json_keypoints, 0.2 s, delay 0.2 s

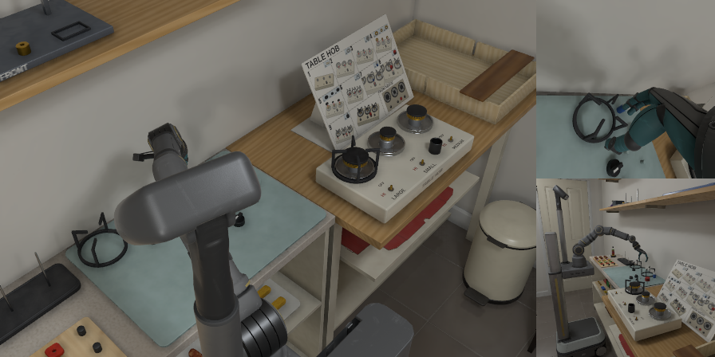R 598 -265 148, 0 0 -100, 62 -78 0, 56, tips 13 5 104, 18 74 105, 3 73 105. Base. Camera -399 406 1159, 53 -53 -66, -73 -69 -3
{"arm": {"points": [597.9, -265.0, 267.5, 574.3, -234.8, 147.6, 621.6, -294.4, 147.4], "thumb": [12.6, 5.0, 104.4], "index": [17.7, 73.9, 105.5], "middle": [3.0, 73.5, 105.0]}, "base": [0.0, 0.0, 0.000]}

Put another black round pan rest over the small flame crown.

{"arm": {"points": [602.8, -268.5, 203.8, 578.9, -238.6, 83.9, 626.8, -297.8, 83.7], "thumb": [12.7, 5.1, 104.4], "index": [17.7, 73.7, 105.5], "middle": [3.1, 73.7, 105.1]}, "base": [0.1, 0.2, 0.000]}
